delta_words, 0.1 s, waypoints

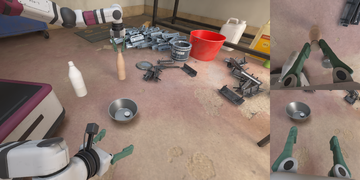R -67 420 216, 41 57 71, 87 0 -50, 100. L -102 350 803, 0 100 -1, 100 0 -4, 27. Camera 586, 0 66 75, 100 0 0

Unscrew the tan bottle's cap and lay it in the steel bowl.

R right 0 tipaway 0 L left 18 down 3 away 26 ccw 3 close 27
